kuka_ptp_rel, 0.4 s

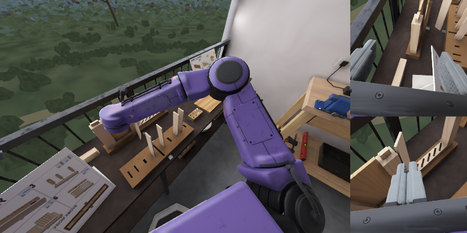R joints 121 8 65 99 36 92 80, 585 4 1091, 80 -18 -58, -22 -98 0, 5. L joints 125 98 74 102 111 80 -82, 489 396 1179, 52 -69 -49, -84 -53 -15, 94. Torso joints 768. Base. Camera 123 -31 1483, 62 -27 -73, -40 -92 0

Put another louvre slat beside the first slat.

R: PTP_REL {A1 -6.42, A2 -8.28, A3 -3.34, A4 -25.34, A5 3.21, A6 2.23, A7 -5.57}
R: GRIP(0.0)
L: PTP_REL {A1 -0.05, A2 -0.05, A3 -0.09, A4 -0.27, A5 0.12, A6 0.07, A7 -0.27}
